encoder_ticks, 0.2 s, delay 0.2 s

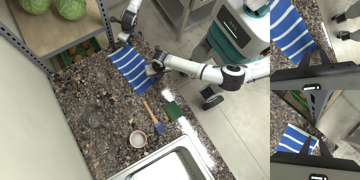R joints 107 43 -118 83 -82 76 -84, 548 -310 22, 7 -10 -99, -86 -51 -1, 36. L joints 108 -3 -121 67 -59 69 -46, 508 -32 21, 1 -1 -100, -97 26 -1, 36. Torso joints 372. Camera 781 293 1147, -12 -27 -95, -88 48 -3
3267,2532,704,2993,1112,2914,1097,36,3281,2010,667,2810,1381,2836,1528,36,372

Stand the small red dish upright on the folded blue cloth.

3297,2534,720,2991,1128,2953,1087,36,3312,2022,685,2814,1391,2864,1528,39,372
